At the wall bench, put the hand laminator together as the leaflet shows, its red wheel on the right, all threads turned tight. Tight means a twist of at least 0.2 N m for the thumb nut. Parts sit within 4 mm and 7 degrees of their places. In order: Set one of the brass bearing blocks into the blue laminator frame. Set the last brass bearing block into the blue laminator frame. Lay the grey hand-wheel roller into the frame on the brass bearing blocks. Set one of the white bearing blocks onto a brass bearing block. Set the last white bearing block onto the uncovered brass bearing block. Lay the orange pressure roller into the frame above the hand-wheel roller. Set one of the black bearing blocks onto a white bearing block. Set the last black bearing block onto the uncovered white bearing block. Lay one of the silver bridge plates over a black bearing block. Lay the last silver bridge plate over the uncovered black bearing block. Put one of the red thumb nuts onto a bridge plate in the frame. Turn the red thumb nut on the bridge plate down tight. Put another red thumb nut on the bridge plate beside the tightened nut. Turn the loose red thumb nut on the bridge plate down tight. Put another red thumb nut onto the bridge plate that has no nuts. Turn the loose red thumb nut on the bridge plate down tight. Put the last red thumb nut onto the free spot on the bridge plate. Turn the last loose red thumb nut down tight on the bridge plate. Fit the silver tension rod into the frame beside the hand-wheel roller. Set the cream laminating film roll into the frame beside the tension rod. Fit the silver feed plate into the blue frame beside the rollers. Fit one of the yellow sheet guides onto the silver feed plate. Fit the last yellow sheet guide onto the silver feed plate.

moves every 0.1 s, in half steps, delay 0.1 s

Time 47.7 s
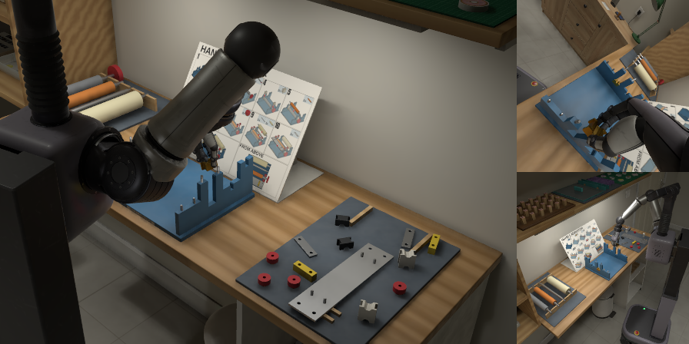C533 R475695555518597484428524565016t513524605i518553606m503553606r489546602e498602491

Ri500498499
Rt500503500
Rt501507499i499496499
Rt501510497i499494498m500497499
Rt501510497r501508499
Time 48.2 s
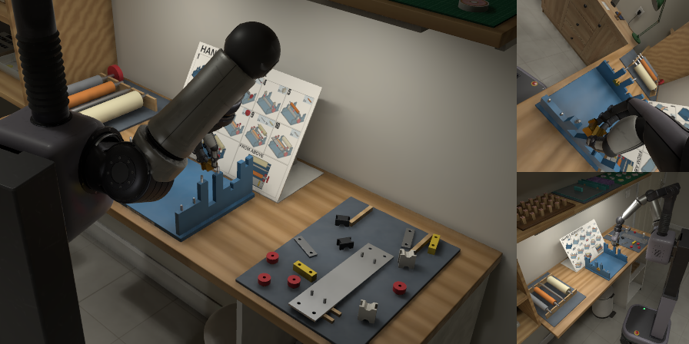C533 R475695555518597484428524565017t513523605i518553605m503553605r489546602e498602491

hold
Rr501509500
Rt500508498r500511501
Rr500512501
Rr499512500
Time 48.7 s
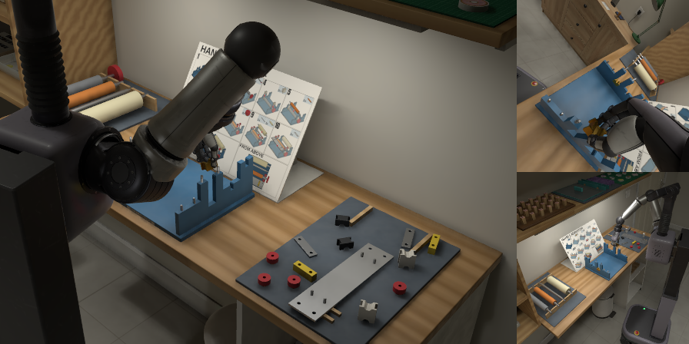C533 R475695555518597484428524565016t513525604i517553605m503553605r490556602e498602491

hold
hold
hold
hold
R496508500498496500500
R496520500498492502500
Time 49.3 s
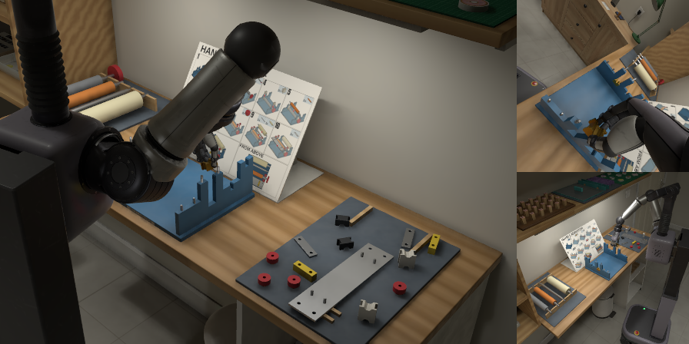C533 R475695555518597484428524565016t512524604i517552605m503553605r489568602e498602491

R496526500
R496528500
R498522500
R496518500
R496514500
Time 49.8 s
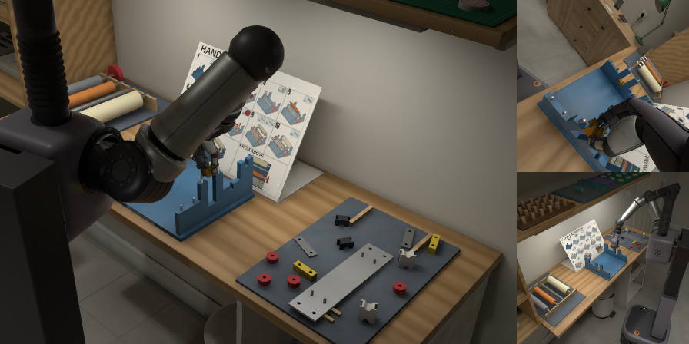C533 R475700555517597484426524562016t512524604i517552605m503553605r489568602e499605494

R498510500
R500506498
R502502498
R504500496498500504500
R504500496499500512500
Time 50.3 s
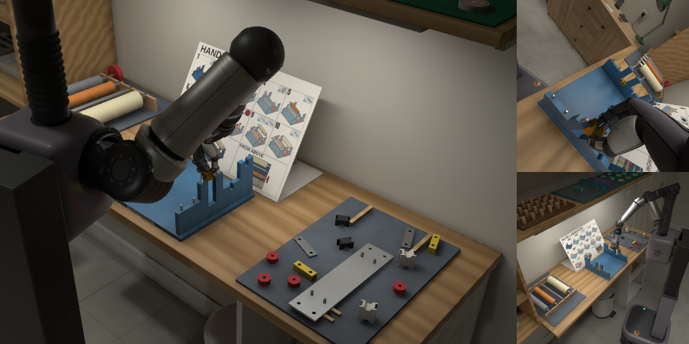C533 R475702555517597484426524562016t512524604i517552605m503553605r489568602e500606495

R506500498498500520500
R506500498498502528500
R506500500500502528500
R504502500502502526500
R502500502504502520500
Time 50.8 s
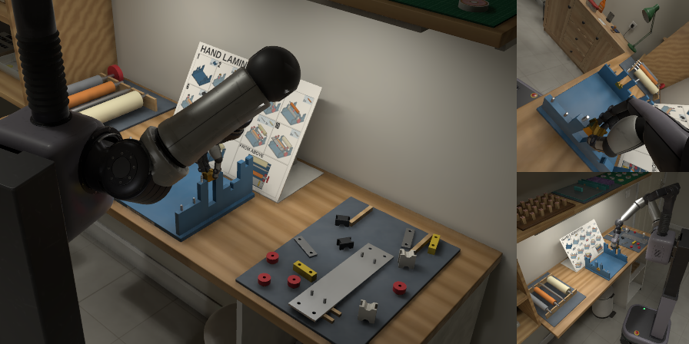C533 R476702554503598483423513563016t513525604i517553605m503553605r489568602e507612491

R502500502
R500500500508502503500
R496500498516500495500
R496502496521500490500
R494504494521500488500
